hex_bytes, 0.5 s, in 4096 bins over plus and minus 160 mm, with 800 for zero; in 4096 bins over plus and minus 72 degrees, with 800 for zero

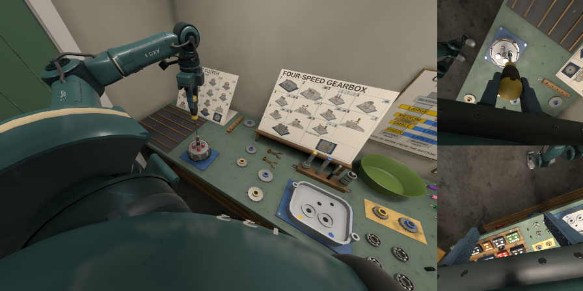R 438 135 -279, 0 100 0, -72 0 69, 110. L -98 293 512, -3 100 0, 27 0 96, 31. Base. Head 44 46. Camera 582, 0 72 69, 100 0 0

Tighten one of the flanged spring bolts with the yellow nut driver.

8008008008008008000007FF7F68237EF800AA2CDC800800800800800
